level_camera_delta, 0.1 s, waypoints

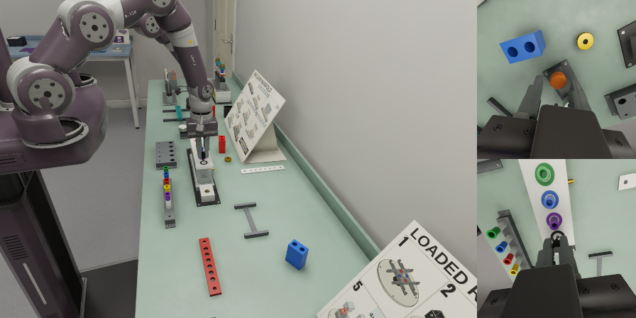R -99 501 833, 0 100 0, 97 0 24, 12. L -167 566 1223, 0 100 0, -44 -1 -90, 42. Base. Camera 1436, 2 53 85, 100 -4 0

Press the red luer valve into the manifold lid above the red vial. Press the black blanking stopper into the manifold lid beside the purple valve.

R500500498499499500488 L500500499500501500500 B500500500
